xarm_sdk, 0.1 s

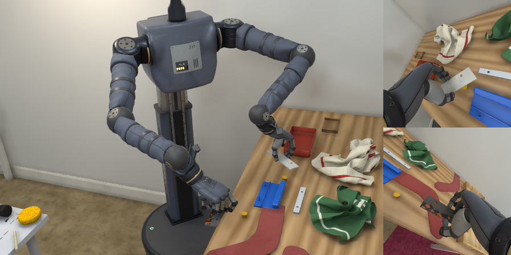R 720 -159 144, 5 5 -100, 69 72 8, 21, tips 16 22 107, 17 70 108, 6 45 63, -10 43 56, -22 42 51. L 489 213 100, 0 -5 -100, 6 -100 5, 34, tips 15 -22 124, 24 -71 125, 6 -72 125, -10 -42 56, -22 -42 51. Camera 1695 -594 1025, -82 31 -48, 39 92 -7
right.set_servo_cartesian([719.6, -158.8, 143.5, 175.7, 0.2, 136.1])
right.set_gripper_position(182)
right.move_thumb(16.3, 21.6, 107.1)
right.move_index(17.3, 69.7, 108.2)
right.move_middle(6.3, 44.6, 63.2)
right.move_ring(-10.4, 43.4, 55.5)
right.move_little(-22.1, 41.8, 50.7)
left.set_servo_cartesian([489.2, 213.5, 99.8, 177.3, 0.4, 3.4])
left.set_gripper_position(301)
left.move_thumb(14.9, -22.5, 124.4)
left.move_index(23.5, -71.2, 125.3)
left.move_middle(6.2, -71.8, 124.9)
left.move_ring(-9.9, -42.0, 56.1)
left.move_little(-22.1, -41.6, 51.2)

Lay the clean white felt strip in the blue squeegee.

right.set_servo_cartesian([719.5, -158.6, 143.6, 175.7, 0.1, 136.1])
right.set_gripper_position(47)
right.move_thumb(15.8, 25.5, 105.2)
right.move_index(18.1, 63.6, 105.5)
right.move_middle(6.4, 44.6, 63.1)
right.move_ring(-10.6, 43.7, 55.4)
right.move_little(-21.7, 41.8, 50.6)
left.set_servo_cartesian([504.4, 184.5, 92.6, 177.9, 0.0, -6.0])
left.set_gripper_position(172)
left.move_thumb(15.5, -31.1, 122.6)
left.move_index(23.5, -66.9, 124.5)
left.move_middle(6.1, -68.9, 124.2)
left.move_ring(-10.0, -42.2, 55.9)
left.move_little(-21.7, -41.6, 51.1)
